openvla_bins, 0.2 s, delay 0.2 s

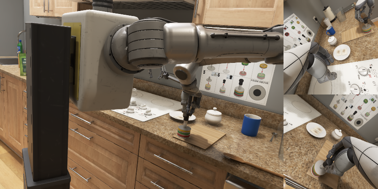R 201 81 1013, -11 96 25, 63 -13 76, 22, tips 15 30 135, 26 69 136, 7 69 136, -11 43 72. L 79 -105 1329, -10 96 25, -96 -16 23, 32, tips 15 -27 134, 25 -75 135, 7 -75 135, -12 -75 132. Base. Camera 424, 10 -96 -25

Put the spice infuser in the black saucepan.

128 128 128 128 128 128 9 129 137 123 127 124 126 128 124 126 128 128 127 128 128 128 128 128 128 78 128 128 128 128 128 128 128 128 128 128 128 128 128 128 128
